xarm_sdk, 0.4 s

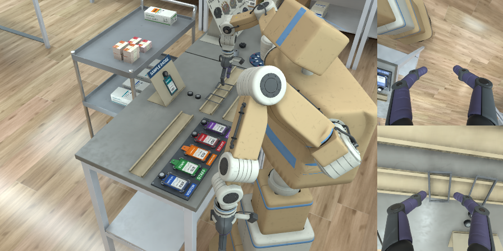R 96 -685 63, 0 1 -100, 52 85 1, 56, tips 0 -36 146, 0 36 146. L 324 331 226, 0 0 -100, 22 98 0, 53, tips 0 35 146, 0 -35 147. Base. Camera 492 925 1204, -9 -74 -66, -99 13 0
right.set_servo_cartesian([96.5, -685.3, 63.3, 179.5, -0.1, 148.6])
right.set_gripper_position(374)
right.move_thumb(0.0, -36.4, 145.8)
right.move_index(0.0, 35.8, 146.2)
left.set_servo_cartesian([324.0, 331.4, 226.1, 180.0, 0.1, 167.5])
left.set_gripper_position(360)
left.move_thumb(0.0, 35.3, 145.9)
left.move_index(0.0, -34.6, 146.7)
base.move(0.0, 0.0, 0.0)

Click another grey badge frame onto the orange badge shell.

right.set_servo_cartesian([95.4, -690.0, 58.0, 180.0, 0.0, 149.1])
right.set_gripper_position(378)
right.move_thumb(0.0, -36.6, 145.8)
right.move_index(0.0, 36.1, 146.2)
left.set_servo_cartesian([324.3, 331.7, 226.0, 180.0, 0.1, 167.5])
left.set_gripper_position(359)
left.move_thumb(0.0, 35.3, 146.0)
left.move_index(0.0, -35.3, 146.8)
base.move(-0.1, 0.1, 0.0)
